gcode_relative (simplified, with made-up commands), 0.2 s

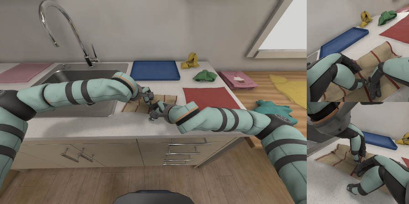R 455 9 927, 6 57 -82, 99 -10 0, 30, tips 13 18 105, 18 61 106, 4 61 105. L 518 13 937, -4 -34 -94, -99 11 0, 14, tips 13 -26 105, 18 -53 105, 4 -53 105. Base. Head 0 35. Camera 190 0 1294, 68 0 -73, 0 -100 0

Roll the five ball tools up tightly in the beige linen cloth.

T1 G91 G1 X0.0 Y0.0 Z0.0 A0.0 B0.0 C0.0 S30.5
T2 G91 G1 X0.0 Y0.1 Z-0.6 A0.0 B0.0 C0.0 S0.0
T2 M100 (thumb) 1.1 -15.3 -6.0
T2 M100 (index) 0.0 9.9 -4.0
T2 M100 (middle) 0.0 5.9 -2.1
